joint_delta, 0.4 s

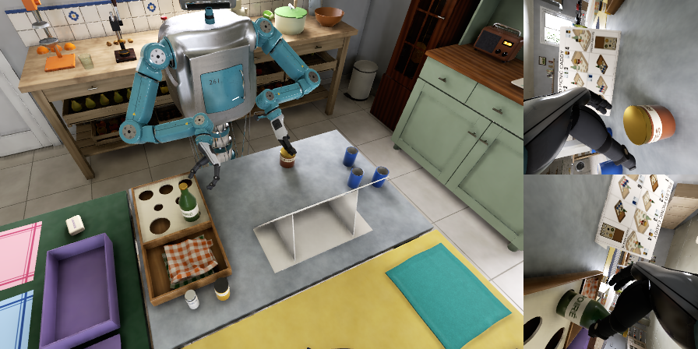R joints 25 39 -49 126 -22 -91 5, 468 -280 151, 35 -76 -55, 91 42 0, 78, tips 15 0 125, 22 93 126, 4 94 126. L joints 51 33 -77 123 2 -99 38, 444 150 118, 25 51 -82, -90 43 0, 92, tips 15 7 125, 21 -100 126, 4 -100 125. Torso joints 349. Base. Camera 1172 -472 928, -57 38 -73, 53 85 2

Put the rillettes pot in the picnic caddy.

R500500500500500500500501t500500500i500500500m500500500 L486491489478480516509493t500497500i500504500m500504500 B500500500
